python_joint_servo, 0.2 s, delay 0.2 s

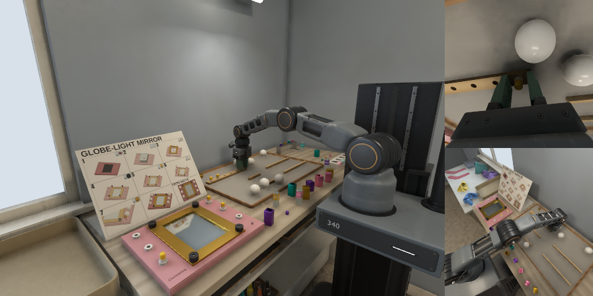R joints 101 70 43 1 67 -11, -57 -620 33, 1 0 -100, -100 0 -1, 31. Torso joints 499. Base. Camera 847 174 450, -67 -70 -25, -72 70 -3
arm.servo_j([1.761, 1.219, 0.746, 0.011, 1.176, -0.194])
arm.gripper.move(0.031)
torso.move(0.499)
base.move(0.000, 0.000, 0.000)

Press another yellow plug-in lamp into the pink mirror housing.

arm.gripper.move(0.000)
